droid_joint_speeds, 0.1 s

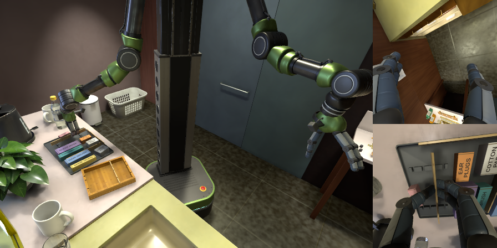R joints 98 5 58 -46 -46 -99, -32 -608 48, -1 0 -100, 87 49 -1, 0, tips 0 -6 144, 12 8 146, -12 8 146. L joints 0 37 56 0 -104 0, 727 220 305, 48 0 -88, -88 0 -48, 126, tips 0 75 145, 12 -74 147, -12 -74 147. Torso joints 821. Base. Camera 1002 -383 711, -78 32 -54, 35 94 6

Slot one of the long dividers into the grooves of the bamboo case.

[-0.14, -0.28, 0.70, 0.28, -0.45, -0.18, 1.00, 0.000, 0.000, 0.000, 0.000, 0.000, 0.000, 0.000, 0.000, 0.000, 0.00, 0.00, 0.00, 0.00, 0.00, 0.00, 0.00, 0.000, 0.000, 0.000, 0.000, 0.000, 0.000, 0.000, 0.000, 0.000, 0.000, 0.000, 0.000, 0.00]
